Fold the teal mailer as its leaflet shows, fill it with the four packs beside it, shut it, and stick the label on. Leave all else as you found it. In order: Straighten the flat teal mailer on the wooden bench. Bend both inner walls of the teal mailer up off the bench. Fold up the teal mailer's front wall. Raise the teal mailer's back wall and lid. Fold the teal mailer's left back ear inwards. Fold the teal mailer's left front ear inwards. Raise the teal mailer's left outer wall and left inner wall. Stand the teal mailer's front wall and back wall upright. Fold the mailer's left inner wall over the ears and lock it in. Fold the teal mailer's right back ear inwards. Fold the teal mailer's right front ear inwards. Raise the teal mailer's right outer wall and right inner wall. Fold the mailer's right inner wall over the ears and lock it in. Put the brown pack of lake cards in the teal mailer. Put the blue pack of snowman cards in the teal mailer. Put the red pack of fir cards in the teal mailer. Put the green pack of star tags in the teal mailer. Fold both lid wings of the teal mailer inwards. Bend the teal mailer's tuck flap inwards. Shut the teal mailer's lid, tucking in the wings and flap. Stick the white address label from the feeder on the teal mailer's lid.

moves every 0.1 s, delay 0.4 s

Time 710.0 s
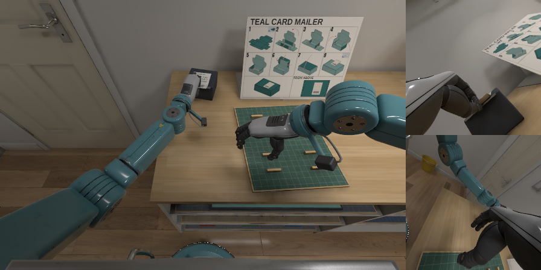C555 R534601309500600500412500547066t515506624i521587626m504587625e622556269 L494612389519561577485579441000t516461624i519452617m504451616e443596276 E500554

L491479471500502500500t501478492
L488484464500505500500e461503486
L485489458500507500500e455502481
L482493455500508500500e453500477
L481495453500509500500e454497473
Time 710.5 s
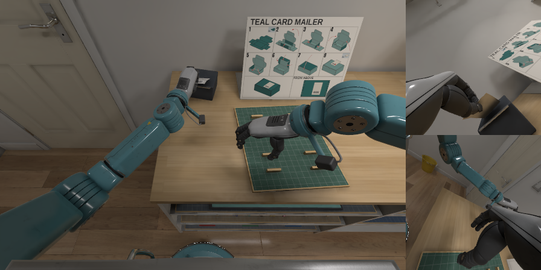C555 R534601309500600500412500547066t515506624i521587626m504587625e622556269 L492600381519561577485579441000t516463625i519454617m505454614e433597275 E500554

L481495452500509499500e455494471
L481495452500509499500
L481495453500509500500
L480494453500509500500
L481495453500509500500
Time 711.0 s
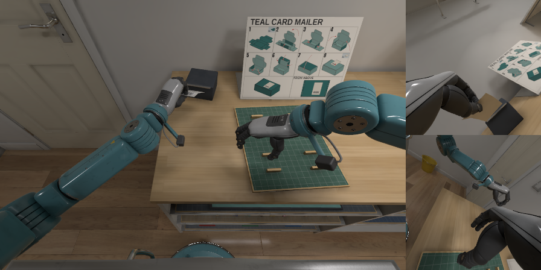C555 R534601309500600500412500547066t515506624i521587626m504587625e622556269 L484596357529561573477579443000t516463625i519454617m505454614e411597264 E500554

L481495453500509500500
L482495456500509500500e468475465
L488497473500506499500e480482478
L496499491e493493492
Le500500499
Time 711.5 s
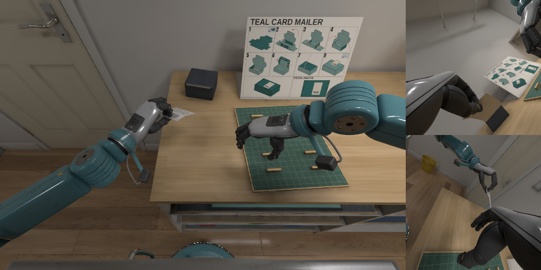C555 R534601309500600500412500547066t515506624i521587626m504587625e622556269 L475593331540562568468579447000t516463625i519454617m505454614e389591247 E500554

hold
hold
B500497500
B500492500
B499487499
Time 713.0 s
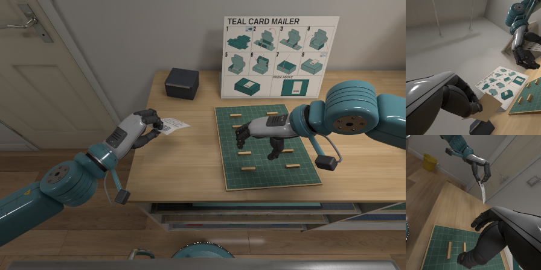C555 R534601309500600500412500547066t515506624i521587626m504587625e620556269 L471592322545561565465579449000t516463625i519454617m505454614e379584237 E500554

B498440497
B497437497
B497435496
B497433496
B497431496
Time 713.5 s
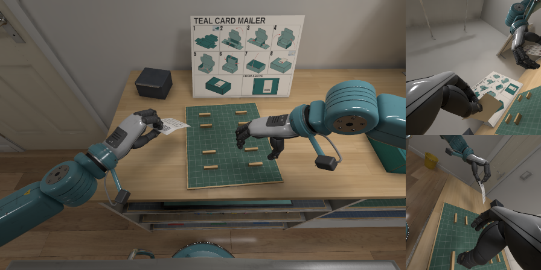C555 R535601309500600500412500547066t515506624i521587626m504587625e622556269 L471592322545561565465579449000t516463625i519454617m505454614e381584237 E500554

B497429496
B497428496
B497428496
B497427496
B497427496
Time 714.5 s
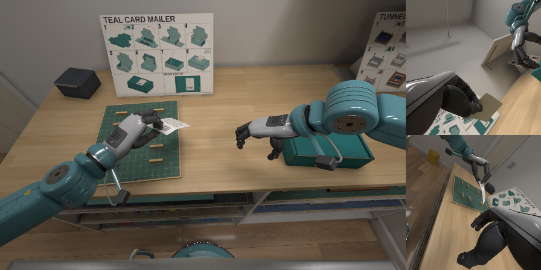C555 R534601309500600500412500547066t515506624i521587626m504587625e618556269 L471592322545561565465579449000t516463625i519454617m505454614e377584237 E500554

B497435496
B497438497
B498441497
B498444497
B498447497
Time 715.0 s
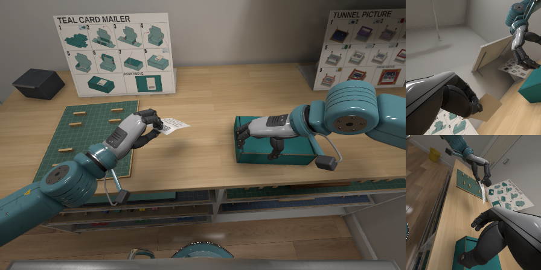C555 R534601309500600500412500547066t515506624i521587626m504587625e618556269 L471592322545561565465579449000t516463625i519454617m505454614e377584237 E500554

B498451497
B498455497
B498460498
B499464498
B499469498
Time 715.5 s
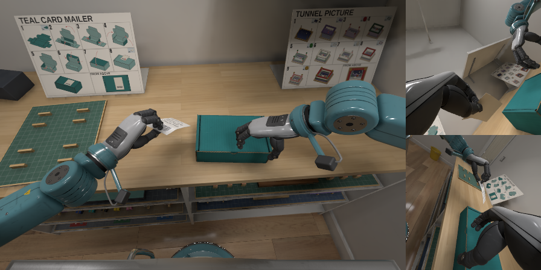C555 R534601309500600500412500547066t515506624i521587626m504587625e619556269 L471592322545562565465579449000t516463625i519454617m505454614e378584237 E500554

B499474499
B499479499
B500483499
B500488499
B500494500
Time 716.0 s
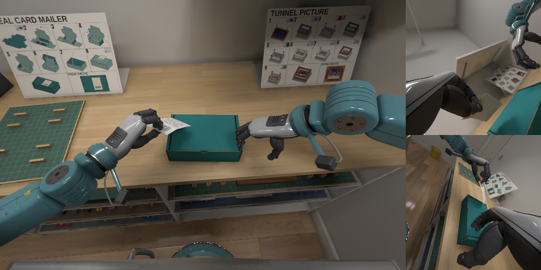C555 R534601309500600500412500547066t515506624i521587626m504587625e620556269 L471592322545562565465579449000t516463625i519454617m505454614e379584237 E500554

hold
hold
hold
hold
R489495519498506497500t500502500m500498500 L514501504501492501500
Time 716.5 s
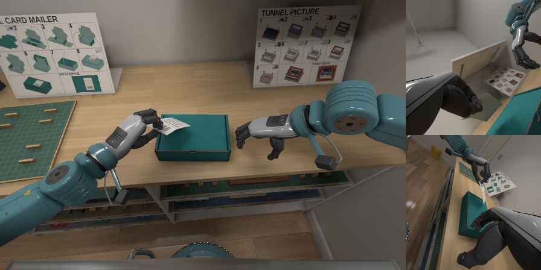C555 R534601309500600500412500547066t515506624i521587626m504587625e621556269 L471592322545562565465579449000t516463625i519454617m505454614e380584237 E500554

R478490539495511494500i500501500m500499500 L527502508501485502500
R473488548494513492500t501508500i500497500m500497500 L534502510501482503500
R473488547494514492500t500502500 L534502509501482504500
R473487546495514492500t500505500i500498500 L534501507501482504500e567536509
R475488544496513493500t500498500i500499500 L533502508501481503500e570529506
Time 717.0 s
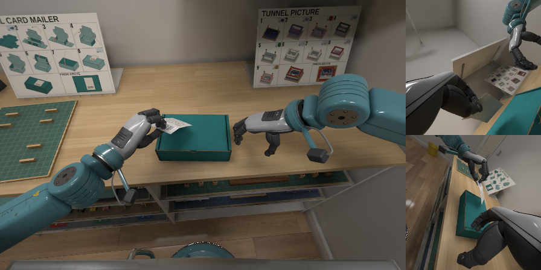C555 R531600315503600498414503552065t515507624i521587626m504587625e619556273 L474592323540561568468579448000t516463625i519454617m505454614e383587238 E500554

R485493528498508496500 L533502509502481503500e571522504
R495498510 L532501508502483503500
L522500504501490502500
R500500500500500500500
L499500501
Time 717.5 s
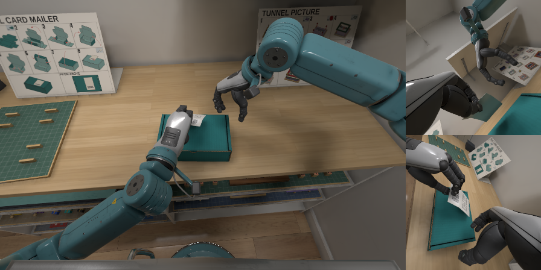C555 R518594338514598485430520569058t515511624i521585626m504584625e595554295 L491593328511561578483579441000t516463625i519454617m505454614e416607244 E500554

hold
L500502500
L500512499
R498502500 L499522498500499500500
R485512500 L499524496
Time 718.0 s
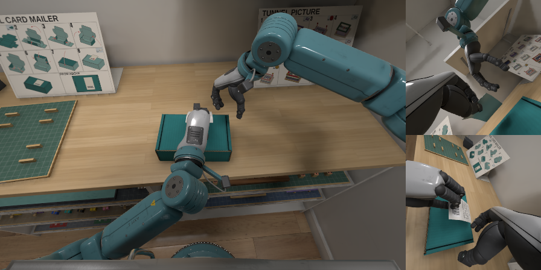C555 R518594339514598485431521570059t515510624i521584626m504584625e592553297 L498593330499561580488579440000t516463625i519454617m505454614e435611245 E500554

R471523500 L500521495
R467528500 L500518494
R471528500e476510505 L499517494
R481525500 L500515494
R489521500 L500512495
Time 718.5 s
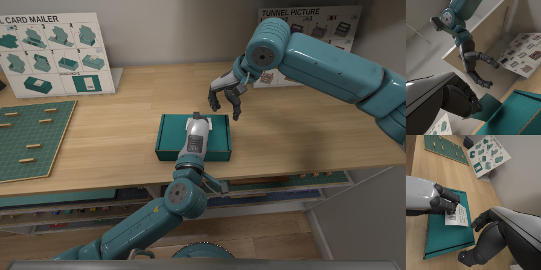C555 R514597339514598485431521569059t515510624i521584626m504584625e590554297 L497601329499560580489579440000t516463625i519454617m505454614e433611242 E500554

R495516500 L500507497
R499511500 L500503499
R500506500
R501505499
Ri501502500
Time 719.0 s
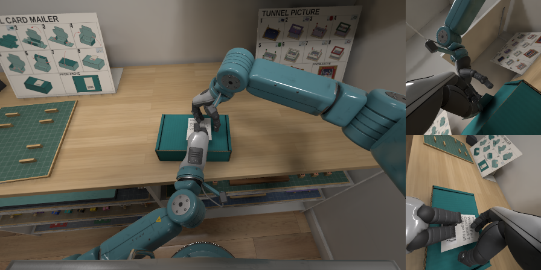C555 R503609339515598485431521569059t515510624i521584626m504584625e579560299 L497609326499560580489579440000t516463625i519454617m505454614e431611238 E500554

hold
Ri501503500
hold
Ri501504500
hold
Rm499500500
Ri501505500
hold
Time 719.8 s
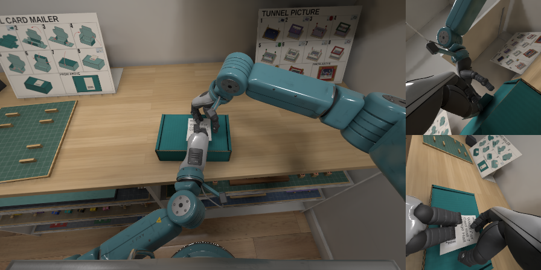C555 R502611339513598486431519570059t515510624i521583625m504584625e579561299 L497610326499560580489579440000t516463625i519454617m505454614e431611238 E500554

Rm500501500
Lt497508499i498489504m499488507
Ri501505500 Li498490503m499489506
Lt498508499m499488507
Ri501506500 L499499500t498512499i498491501m499490503
Lt499510500i498490502m499490502
Lt500507502i499490502m499491501
Lt503494501i499489501m499490501
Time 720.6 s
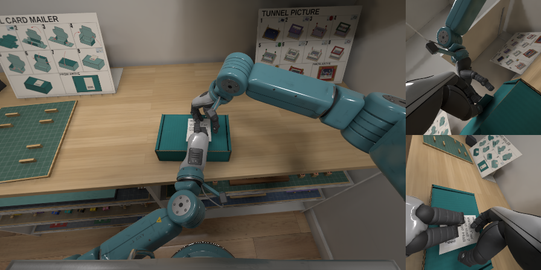C555 R502611339513598486431519570059t515510624i521583625m504584625e579561299 L497610326499560580489579440003t515465624i518447619m504447619e431611238 E500554

Rm500501501 Lt503490501i499490501m499490501
Ri499504500 Lt503491500i499490501m499490501
Lt502495500i499490500m499491500
Lt502497500
Ri499502500
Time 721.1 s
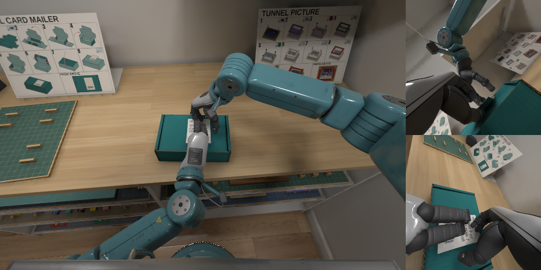C555 R502611339513598486431520570060t515510624i522585625m504585625e579561299 L497610326499560580489579440027t515473625i516432622m502431622e431611238 E500554

hold
L500500496500504500500e490499502
Ri499501501 L499499487500510500500e475497499
L492497482498515500500
Rm501501500 L482495483495516501500i503500502m501500501
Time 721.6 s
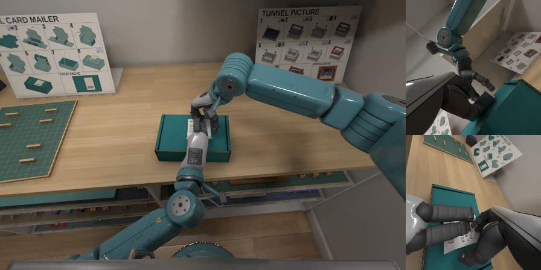C555 R502611339514598486431520570060t515509624i521586625m504584625e579561299 L497610326499560580489579440030t517465625i515420622m501420623e431611238 E500554

Ri500501500m501501500 L467494490490514502500i504501502m502500502
Ri500500499 L451493500485512504500i505501502e431464518
R502500496 L441492508482511506500i503500502m502500502e424448527
R501493488 L438493514480510506500i502499502m501500501e428434526
R500491480i500499500 L439495516480509506500e437425520
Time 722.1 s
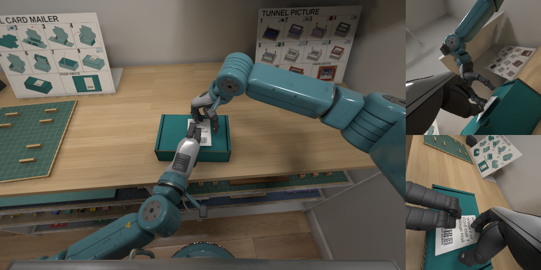C555 R502611339513598486431519570060t515509624i521586626m504584626e579561299 L494608320513563577477577440030t518465625i515420622m501420623e416608237 E500554

R500495476m499499500 L439495516480509507500i501500500
R500504480 L441497516480508506500
R500508491 L448496515483507505500
R500509498 L454497513485506504500
R500507500 L469497509489504502500
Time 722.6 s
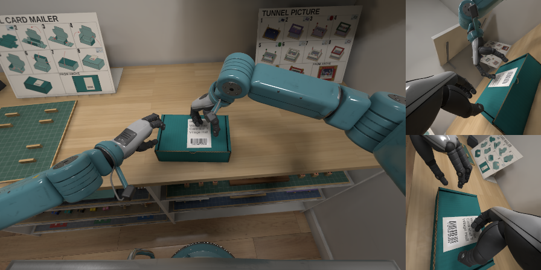C555 R502609334514598485431520570061t515509624i521586625m505585626e580561299 L465605322519585550457553427030t518465625i520419626m504420625e380580247 E500554

hold
R501498495 L499501500
R501490489m501501500
R500487482
R499491474
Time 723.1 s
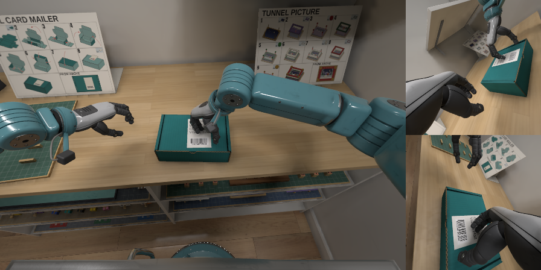C555 R502612329514598485431520570059t515509624i521584625m504583625e582563297 L439604329515596522444527421030t518465625i521420625m504420625e368552248 E500554

R500500478
R500508489
R500512497
R500513500
R500509500
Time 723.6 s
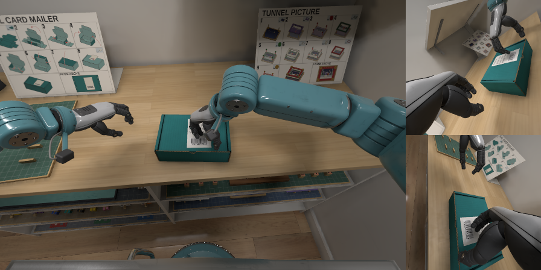C555 R502608320514598485431520570060t515509624i521585625m505584625e584562297 L439604329515597521444526421030t518465625i521420625m504420625e368552248 E500554

R500504500
hold
Rm499501500
Ri501501500m499502500
Rm499502501
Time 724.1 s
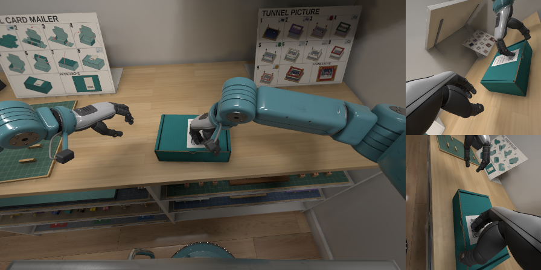C555 R502612319514598485431520570059t515509624i521584625m504583625e584565296 L439604329515597521444526421030t518465625i521420625m504420625e368552248 E500554

Ri501502501m500502501 Lt499504500i500507500m500506500
R501491499e499491503 Lt497517499i500505500m500504500
R501475499m500503501e500484506 Lt497522499i500498500m500498500
R513468500502500501500m500501500e514483501 Lt498522499i500492500m500492500
R530474501504499504500i500499500m500499500 Li500492500
R546484503505498506500i500499499
R555494503506497507500 Lt500502500
R559499503507497507500
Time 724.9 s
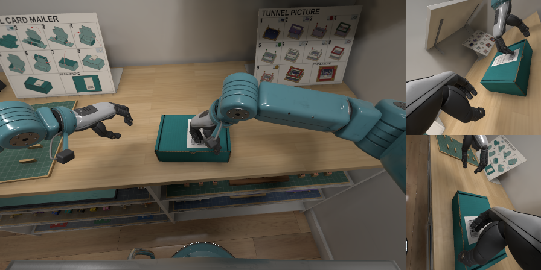C555 R502608319514598485431520570061t515509624i521585626m504585626e584562297 L439604329515597521444526421039t516477625i521424625m504423625e368552248 E500554

R560501503507497507500
R560501503507497508500
R560501503507497508500
R543501502505498505500
R519500502
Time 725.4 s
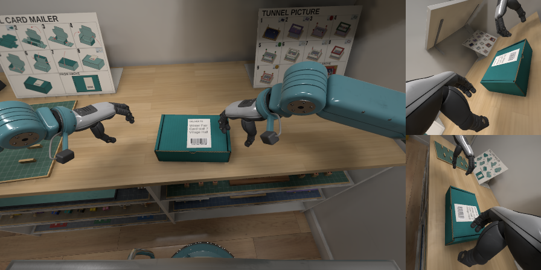C555 R522600320505600494428508569060t515509624i522584625m504584626e610558282 L439604328515597521444526421060t515491624i521416625m504416625e368552248 E500554

R503501501
hold
R500500500500500500500
hold
hold
